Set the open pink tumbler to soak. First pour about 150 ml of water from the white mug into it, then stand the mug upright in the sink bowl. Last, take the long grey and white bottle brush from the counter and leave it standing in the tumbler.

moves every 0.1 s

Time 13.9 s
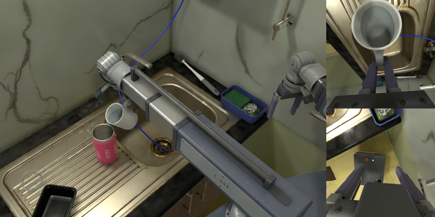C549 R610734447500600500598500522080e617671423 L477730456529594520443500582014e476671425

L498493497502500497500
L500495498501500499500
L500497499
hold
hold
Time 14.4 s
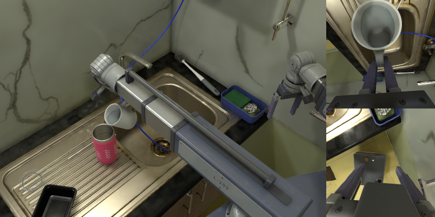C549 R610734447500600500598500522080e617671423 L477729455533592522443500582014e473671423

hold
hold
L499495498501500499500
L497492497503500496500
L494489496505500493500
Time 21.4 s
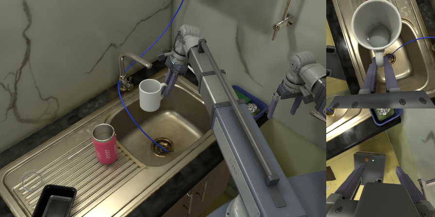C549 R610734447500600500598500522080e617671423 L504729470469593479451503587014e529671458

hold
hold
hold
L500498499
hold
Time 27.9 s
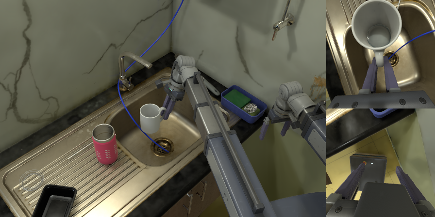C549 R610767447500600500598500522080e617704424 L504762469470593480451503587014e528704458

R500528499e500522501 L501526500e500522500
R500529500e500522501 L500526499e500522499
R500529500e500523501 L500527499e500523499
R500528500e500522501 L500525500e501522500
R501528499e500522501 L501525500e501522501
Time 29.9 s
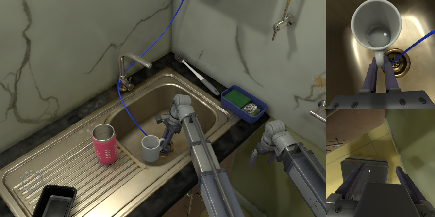C549 R610816447500600500598500522080e617754423 L504812469470593480451503587014e528754458

R500527500e500522501 L501524500e501522501
R500524500e500522501 L501521500e503522502
R500520500e500520501 L500517500e503520502
R500514499e500515501 L500512500e501515501
R500508499e500509501 L500506499e500509500
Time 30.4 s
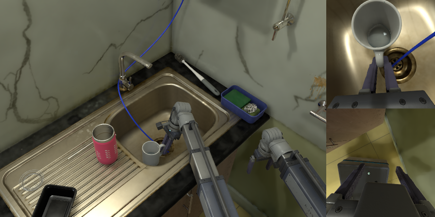C549 R610827447500600500598500522080e617765423 L504823470469593479451503587014e529765458

Re500505501 L500502499e500505499
R500501500 Le500502500
hold
hold
hold
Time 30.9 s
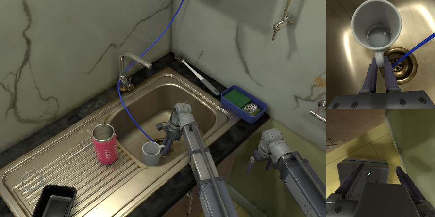C549 R610828447500600500598500522080e617766423 L504824469468592479451503587014e529766458

hold
hold
L500501500500500499522
hold
hold
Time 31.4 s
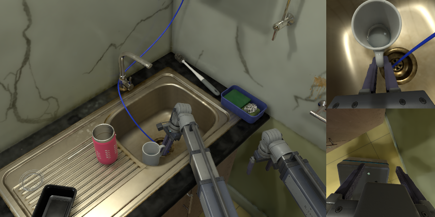C549 R610829447500600500598500522080e617766423 L504824469468592479451502587014e529766458

hold
hold
hold
hold
hold
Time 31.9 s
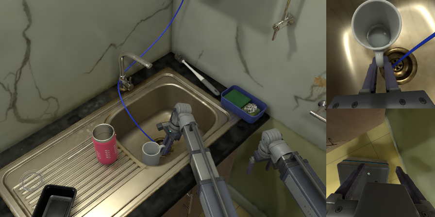C549 R610829447500600500598500522080e617766423 L504824469468592479451503587016e529766458

hold
hold
hold
hold
hold
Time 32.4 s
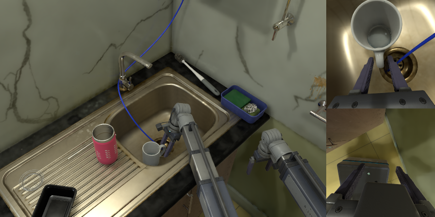C549 R610829447500600500598500522080e617766423 L504824469469593479451503587036e529766458

hold
L501499500
hold
hold
hold
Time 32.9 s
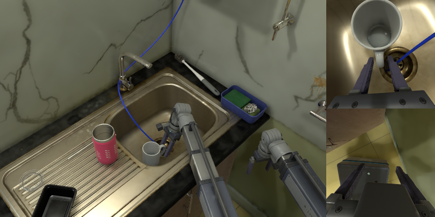C549 R610829447500600500598500522080e617766423 L504824469469593479451503587036e529766458

hold
L500498500
R500496500e500497501 L500496500e500497500
R500491500e500492501 L500491500e500492500
R501486500e500487501 L500486500e500487500
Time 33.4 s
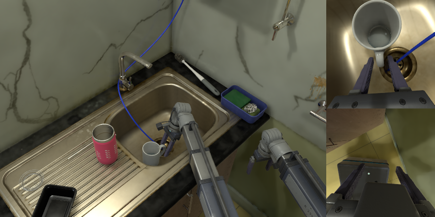C549 R610827447500600500598500522080e617764423 L504823470469593479451503587036e529764458

R501481500e500482501 L500481500e500482500
R500477500e500479501 L500476500e501479500
R500473500e500477501 L500472499e502477501
R500470500e500477501 L500470499e503477502
R500470499e500478501 L500471500e502478501
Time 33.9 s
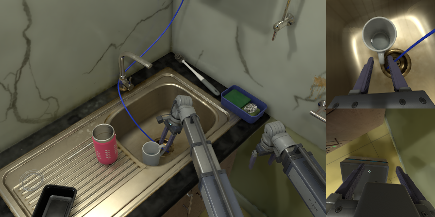C549 R610816447500600500598500522080e617753424 L504811469468592478451503587036e529753459

R500470499e500478501 L500471500e501478501
R500471500e500478501 L500472500e501478500
R500469500e500478502 L500471500e501478500
R500469500e500477501 L500471500e501477500
R500470500e500478501 L500471500e501478500
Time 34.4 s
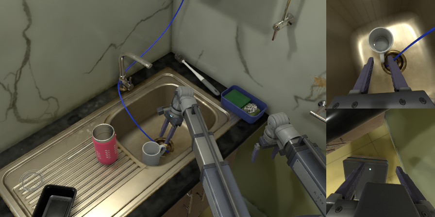C549 R610804447500600500598500522080e617741423 L504799470467592478451503587036e530741459

R500470500e500478501 L500472500e501478500
R500471500e500478501 L500472500e500478499
R500469500e500478501 L500471499e501478500
R500470500e500477501 L500472499e501477500
R500470499e500477501 L500471500e501477500
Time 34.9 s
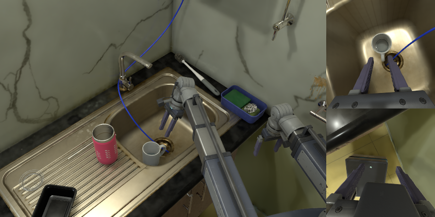C549 R610791447500600500598500522080e617728424 L504786469468592478451503587036e530728459

R500470499e500478501 L500472500e501478500
R500470500e500478501 L500471500e501478500
R500470500e500477502 L500472500e501477500
R500471500e500478501 L500472500e500478500
R500472500e500478501 L500474499e500478499
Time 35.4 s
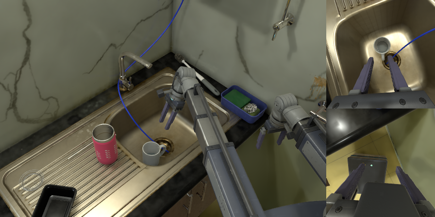C549 R610779447500600500598500522080e617716423 L504774470468592478451503587036e530716459

R500475500e500478501 L500477499e498478498
R500481499e500482501 L500482500e498482498
R500488499e500489501 L500489500e500489499
hold
hold
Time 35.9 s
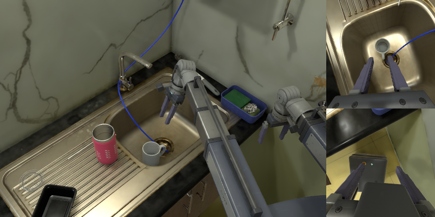C549 R610771447500600500598500522080e617708423 L504766470469593479451503587036e529708458

hold
L500499500
hold
hold
hold
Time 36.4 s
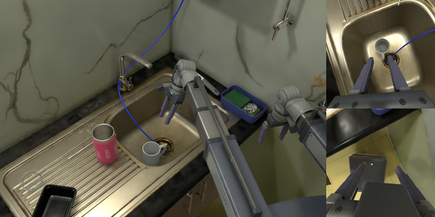C549 R610771447500600500598500522080e617708423 L504766470469593479451503587036e529708459

hold
L503499502501498500510
L506500506501495500500
L510501513502491499500
L514501518503487499500
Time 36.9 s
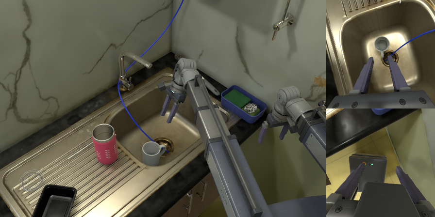C549 R610771447500600500598500522080e617708423 L506767472471593479445502583036e530708462

L518502522504484498500
L520502524505483498500
L521502525505482498500
L521502525504482498500
L520502526504482498500
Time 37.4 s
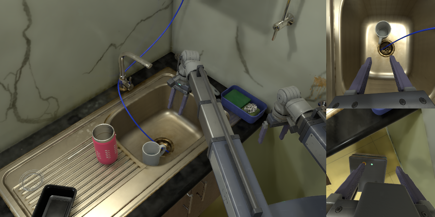C549 R610771447500600500598500522080e617708423 L517768485481596478422498562046e533708474

L521502526505482498500
L521502526505482498500
L520501525505482498500
L520501525505482498500
L521501526505482498500
